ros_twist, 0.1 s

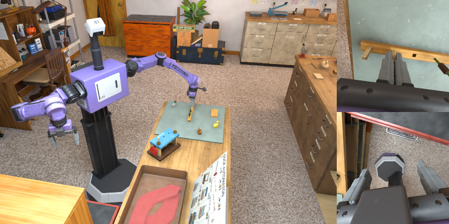R 418 -481 333, 0 0 -100, -57 -82 0, 94. L 422 550 70, 0 0 -100, 47 -88 0, 7. Base. Camera 1397 -844 1130, -55 62 -56, 75 66 -1

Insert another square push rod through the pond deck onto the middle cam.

right_twist: {linear: {x: 0.000, y: 0.000, z: 0.000}, angular: {x: 0.00, y: 0.00, z: 0.00}}
right_gripper: {position: 0.094}
left_twist: {linear: {x: -0.001, y: 0.000, z: 0.099}, angular: {x: 0.00, y: 0.00, z: 0.00}}
left_gripper: {position: 0.000}
cmd_vel: {linear: {x: 0.000, y: 0.000}, angular: {z: 0.00}}
